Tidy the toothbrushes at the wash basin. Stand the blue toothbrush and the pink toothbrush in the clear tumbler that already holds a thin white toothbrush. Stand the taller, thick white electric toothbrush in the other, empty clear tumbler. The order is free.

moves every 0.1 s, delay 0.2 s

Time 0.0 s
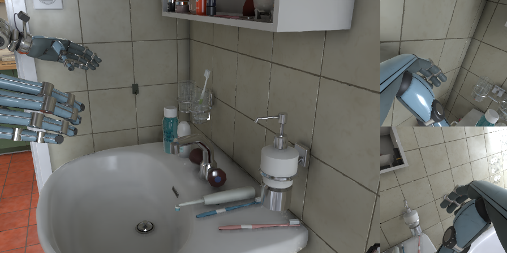C520 R447535366534558574593489466108t516523626i525655627m507655627r489656622l472656603e330551350 L420543516575559471466497406108t516477626i525345627m507345627r489344622l472344603e316565507

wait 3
Ri498500500m499486502r500494502l500499501
Ri495500500m498449495r499469502l501482512
Ri493500500m499428474r500424483l506440514
Ri494500500m502438458r501421455l509414484
Rr502451453l506432449
Rm501490485r502485473l503471450
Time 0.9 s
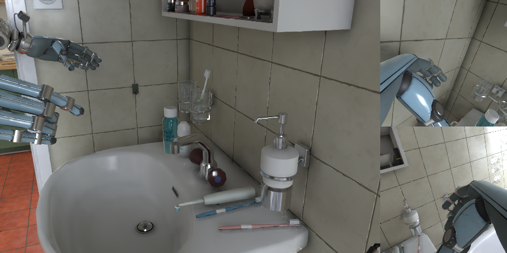C520 R447535366534558574593489466079t516523626i518655627m506580602r488579604l477590614e330551350 L420543516575559471466497406108t516477626i525345627m507345627r489344622l472344603e316565507

Rm500496492l500495477
Rt500499499m500498494r500499497l500501493
Rt500500499r500499497l501500496
R502499502499499499500t500508501i500489500r500499495 L504498501500499500500
R506497507497497497500t500508502i500488500 L512495503500498501500e519497503
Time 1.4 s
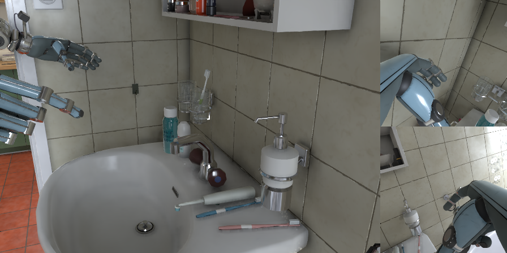C520 R447535366534558574593489466072t516524627i517655627m507569582r490564575l479561564e330551350 L420543516575559471466497406108t516477626i525345627m507345627r489344622l472344603e316565507

R511494513494494496500t500511500i500488500r500500498 L522491507500495503500e536490513
R516492520492492494500t500514500i500488500 L530484512500491504500e552483513
R520490524490490492500i500488500 L530478514500489505500e558476515
R521489526489489491500t500505500i500488500 L521475515500488506500e554474512
R521489526489489490500t500503498i499488500 L509476513501488506500e542478504
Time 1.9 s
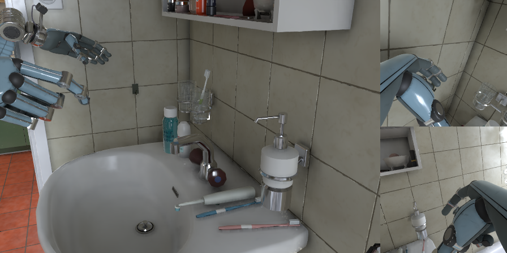C520 R454532374531564570595477480045t516540630i517634627m507569582r491563572l480560563e338550348 L432537521575563480478495403108t516477626i525345627m507345627r489344622l472344603e337558512

R521489526489489490500t500504499i499488500 L500482509500491505500e527485499
R521488527489488491500t500509500i500490500 L497489505500494503500e514491500
R521488527489488491500t500512500 L498495503e505497500
R521489527489489490500t500511500 L499499501e501500500
R521489527489489490500t500512499
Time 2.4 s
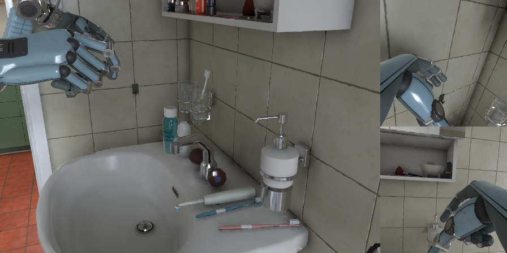C520 R465526388528573562591459508027t516550628i516617627m507569582r491563572l480560563e354545345 L433529526572569491493494400108t516477626i525345627m507345627r489344622l472344603e350551513

R521488527489489490500t499500500i500497500m500499499r500500499
R521488527488489491500t499502500i500499500m500499500
R520489526489489491500t499502500i500499500
R518490524490489491500i500498500m501499497r500500497l500500498
R515492520492491493500t499504499i500501500m501500500r499500500l500501500
